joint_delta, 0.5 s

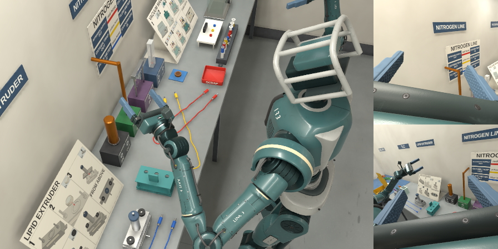R joints -2 74 77 118 -45 76 -5, 262 -333 658, 64 76 -7, 76 -64 3, 110. L joints 37 54 -14 124 39 -30 10, 534 222 545, 86 -45 23, -36 -87 -35, 110. Torso joints 479. Base. Camera -6 965 1497, 29 -57 -77, -90 -43 -1

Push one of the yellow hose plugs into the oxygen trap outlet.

R500501500499500500500500 L422547447520741197524500 T499
